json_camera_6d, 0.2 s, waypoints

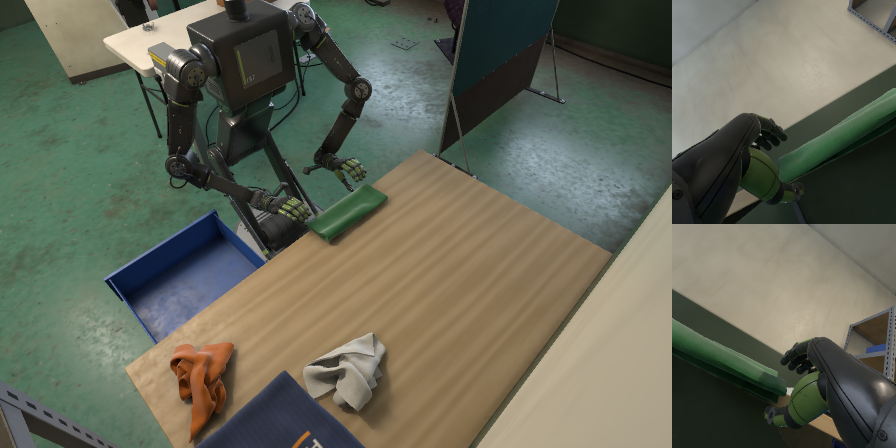R -104 -16 1397, 75 64 -16, 19 -43 -88, 64, tips 15 8 124, 21 86 126, 4 86 125, -12 87 122, -28 88 109. L 67 -144 1498, 55 79 -26, -19 43 88, 64, tips 15 -7 124, 21 -87 126, 4 -87 126, -12 -86 122, -27 -88 110. Base. Camera 1849, -5 -65 -76
{"right": {"position": [-0.104, -0.016, 1.397], "rotation": [0.635, -0.632, 0.445, 0.188, -0.432, -0.882], "gripper": 0.064, "thumb": [0.015, 0.008, 0.124], "index": [0.021, 0.086, 0.126], "middle": [0.004, 0.086, 0.125], "ring": [-0.012, 0.087, 0.122], "little": [-0.028, 0.088, 0.109]}, "left": {"position": [0.067, -0.144, 1.498], "rotation": [-0.809, 0.440, -0.389, -0.193, 0.426, 0.884], "gripper": 0.064, "thumb": [0.015, -0.007, 0.124], "index": [0.021, -0.087, 0.126], "middle": [0.004, -0.087, 0.126], "ring": [-0.012, -0.086, 0.122], "little": [-0.027, -0.088, 0.110]}, "base": [0.000, 0.000, 0.000]}

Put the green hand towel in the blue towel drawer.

{"right": {"position": [-0.102, -0.015, 1.400], "rotation": [0.634, -0.630, 0.448, 0.165, -0.455, -0.875], "gripper": 0.064, "thumb": [0.015, 0.008, 0.124], "index": [0.021, 0.086, 0.126], "middle": [0.004, 0.086, 0.126], "ring": [-0.012, 0.086, 0.122], "little": [-0.028, 0.088, 0.109]}, "left": {"position": [0.067, -0.141, 1.501], "rotation": [-0.809, 0.442, -0.387, -0.169, 0.455, 0.874], "gripper": 0.064, "thumb": [0.015, -0.007, 0.125], "index": [0.021, -0.086, 0.125], "middle": [0.004, -0.086, 0.126], "ring": [-0.012, -0.086, 0.122], "little": [-0.028, -0.089, 0.109]}, "base": [0.000, 0.000, 0.000]}
